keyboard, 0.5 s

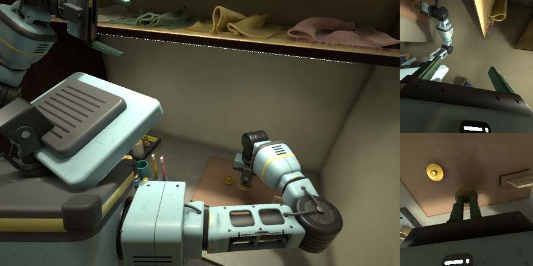R 202 635 577, 0 100 0, 93 0 -36, 14. L -189 87 557, 92 32 -21, 31 -95 -4, 110. Base. Camera 734, 2 57 82, 100 -3 0

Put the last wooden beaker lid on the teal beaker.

R> a77 r77 w18 x5
